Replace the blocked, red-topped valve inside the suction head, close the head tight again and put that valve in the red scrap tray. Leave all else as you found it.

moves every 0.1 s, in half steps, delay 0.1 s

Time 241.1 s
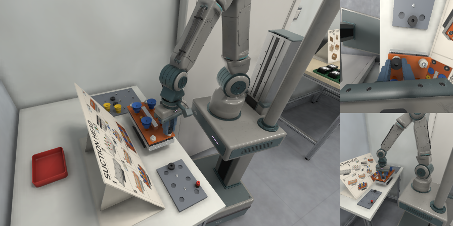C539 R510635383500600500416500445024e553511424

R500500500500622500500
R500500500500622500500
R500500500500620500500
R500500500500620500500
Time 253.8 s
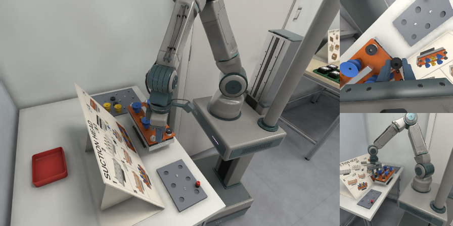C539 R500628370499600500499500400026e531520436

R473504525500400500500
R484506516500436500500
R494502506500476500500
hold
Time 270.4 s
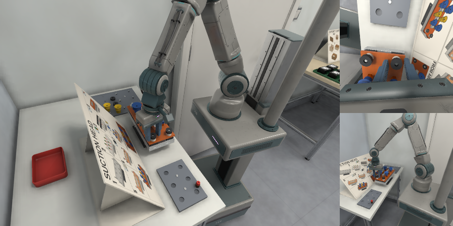C539 R495635375499600500431500427036e532519431

R500500500500378500500
R500500500500380500500e462526543
R500500500500380500500
R500500500500396500464
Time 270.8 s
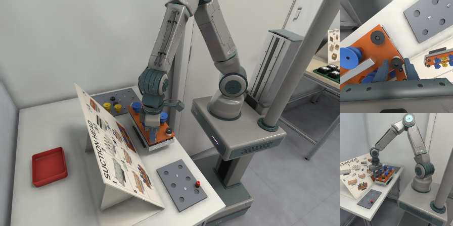C539 R495635375499600501513501401036e525523438

R500500500500478500500
R500502500500566500500
R500502500500612500500
R499502503500622500500
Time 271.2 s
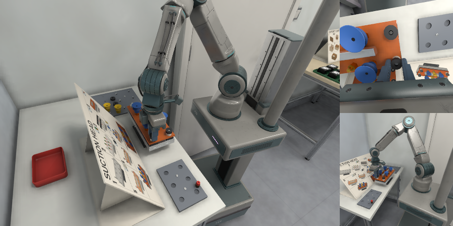C539 R495635375499600501533501406024e523525440

R500502500500624500500
R500502500500622500500
R500502500500622500500
R501502502500622500500
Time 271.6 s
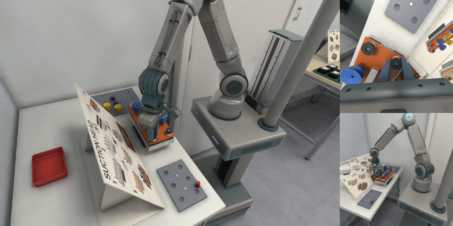C539 R495635375499600500447500415024e531520432

R501502502500622500500
R501502502500620500500
R500502500500620500500
R500502500500622500500
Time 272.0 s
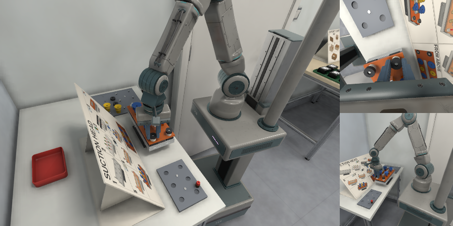C539 R495635375500600500403500476024e536517426

R500502500500622500500e515496482
R500502500500620500500
R500502500500620500500
R500502500500622500500
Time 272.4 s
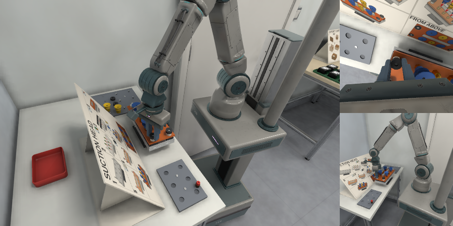C539 R495635375499600500427500568024e540516422

R500502500500622500500
R500502500500622500500
R500502500500622500500
R500502500500622500500
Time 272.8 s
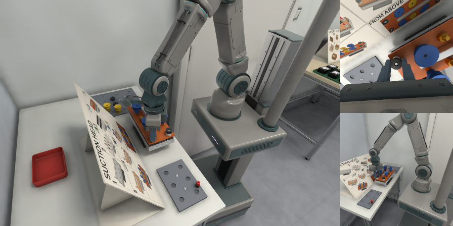C539 R495635375499600500506500600024e543515417

R500502500500622500500
R500502500500624500500
R498502501500626500500
R499502503500620500500e506500490
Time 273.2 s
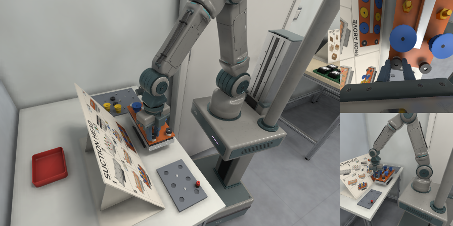C539 R495635375499600500580501560026e546515413

R499500503500578500500
hold
R500500500500506500500
hold
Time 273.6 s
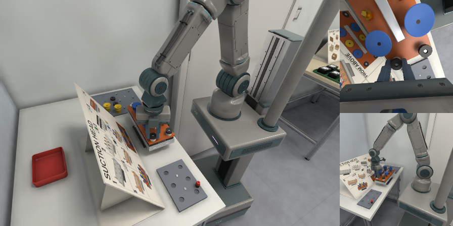C539 R495635375499600500600501509024e547515412

R499500498500502500514
hold
hold
hold
